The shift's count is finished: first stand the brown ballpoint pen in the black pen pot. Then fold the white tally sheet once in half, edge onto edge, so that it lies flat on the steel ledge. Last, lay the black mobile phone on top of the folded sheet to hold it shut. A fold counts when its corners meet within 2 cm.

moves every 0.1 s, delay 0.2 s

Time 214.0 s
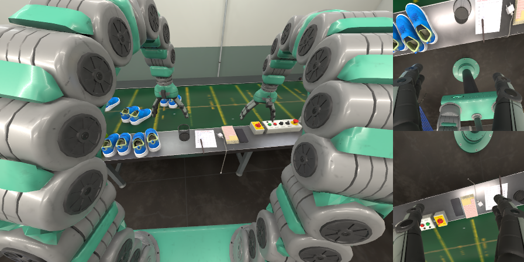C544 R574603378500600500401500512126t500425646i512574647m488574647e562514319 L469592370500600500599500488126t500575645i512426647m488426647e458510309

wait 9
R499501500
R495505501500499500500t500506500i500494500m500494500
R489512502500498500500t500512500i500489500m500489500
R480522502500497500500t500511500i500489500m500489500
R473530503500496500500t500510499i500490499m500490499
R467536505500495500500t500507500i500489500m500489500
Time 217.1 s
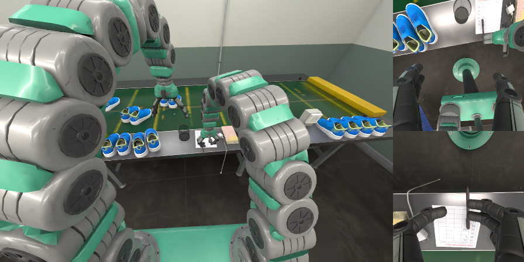C544 R515667386500600499401500486031t500473629i512520631m488520631e520550346 L469592370500600500599500488126t500575645i512426647m488426647e458510309

R496517501t500502500i500499500m500499500
R498509501t500502499i500498499m500498499
R500503500t500507497i500494498m500494498
R500500500t500501501i500501501m500501501
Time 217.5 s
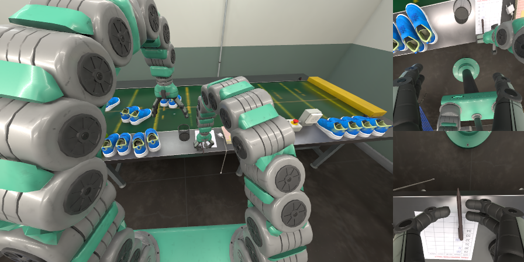C544 R510677387500600499401500486024t500478629i512519630m488519630e517556350 L469592370500600500599500488126t500575645i512426647m488426647e458510309

Ri500502501m500502501
Rt500498502
R499502500
R499504500
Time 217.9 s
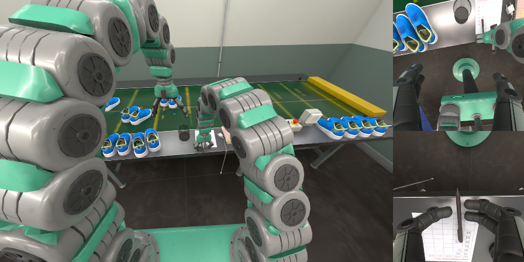C544 R510677387500600500401500486020t500480629i512518630m488518630e517557350 L469592370500600500599500488126t500575645i512426647m488426647e458510309

R499506500
R499506500
R499506500
R500506500
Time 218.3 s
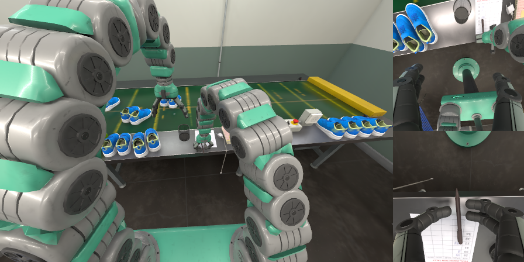C544 R510679387500600500401500486022t500480630i512519630m488519630e516558351 L469592370500600500599500488126t500575645i512426647m488426647e458510309

R500506500
R500506500
R500506500
R500500500
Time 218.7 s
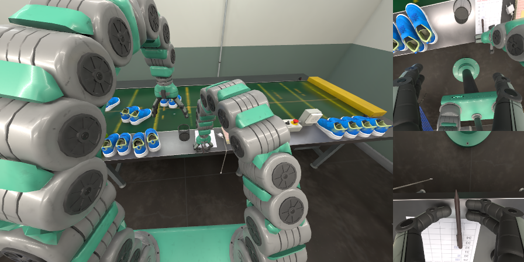C544 R510681387500600500401500486022t500480630i512519630m488519630e516560352 L469592370500600500599500488126t500575645i512426647m488426647e458510309

hold
hold
hold
hold
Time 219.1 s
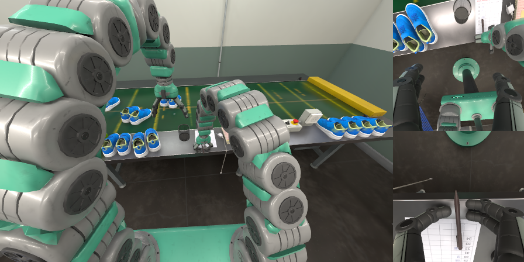C544 R510682387500600500401500486023t500480629i512520630m488520630e516560352 L469592370500600500599500488126t500575645i512426647m488426647e458510309

hold
Rt500502500i500499500m500499500
Rt500506500i500495500m500495500
R500501500
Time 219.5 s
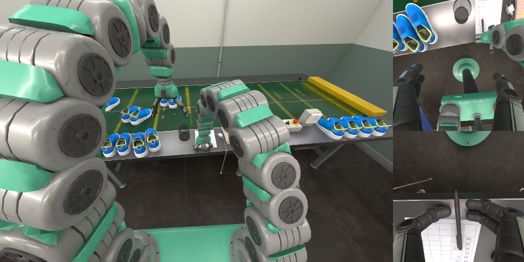C544 R510682387500600500401500486023t500480629i512520630m488520630e516560352 L469592370500600500599500488126t500575645i512426647m488426647e458510309

R500502500i500495500m500495500
Rt500502500i500495500m500495500
R500502500t500502500i500496500
Ri500496501m500496501
